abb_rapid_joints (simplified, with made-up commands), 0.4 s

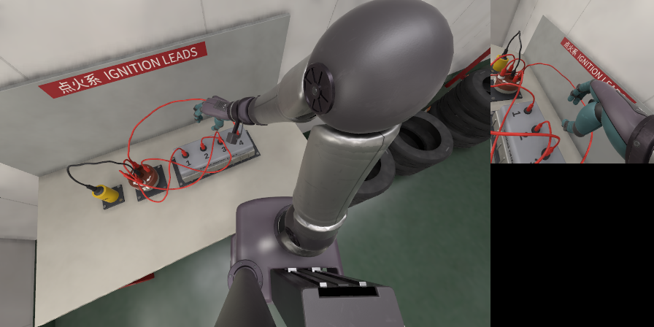R joints -31 15 -13 128 -70 -44 42, 412 281 310, 18 39 -90, 40 81 43, 40, tips 15 19 124, 24 74 125, 7 75 125, -10 40 66, -22 39 59. Torso joints 823. Base. Camera 3 154 837, 43 -1 -90, -2 -100 0
MoveAbsJ [-31.1,14.9,-12.6,128.2,-70.0,-44.3,41.9], v10, fine, tool0;
g_MoveTo 40.3;
Set_thumb [15.0,19.2,124.2];
Set_index [23.7,74.2,125.2];
Set_middle [6.6,74.7,124.9];
Set_ring [-9.9,40.2,66.1];
Set_little [-21.8,39.3,59.2];
Set_torso [822.8];
Set_base [0.0,0.0,0.0];

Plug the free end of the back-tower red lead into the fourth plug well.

MoveAbsJ [-23.5,16.5,-19.4,135.7,-63.2,-64.0,28.8], v150, fine, tool0;
g_MoveTo 40.2;
Set_thumb [14.9,18.6,124.5];
Set_index [23.8,74.3,124.9];
Set_middle [6.4,74.9,125.0];
Set_ring [-9.9,40.2,65.4];
Set_little [-21.6,39.3,59.3];
